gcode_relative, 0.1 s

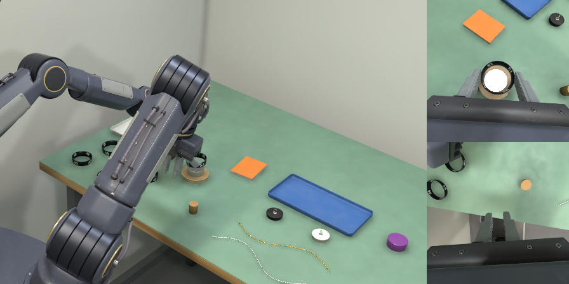R 527 -116 132, 0 17 -99, 0 -99 -17, 18. L 706 -91 67, 34 -59 -73, -87 -50 0, 58. Camera -703 -792 1090, 77 36 -53, 46 -88 8

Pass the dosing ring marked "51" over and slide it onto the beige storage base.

T2 G91 G1 X0.6 Y0.2 Z-5.0 A0.0 B0.0 C0.0 S47.0
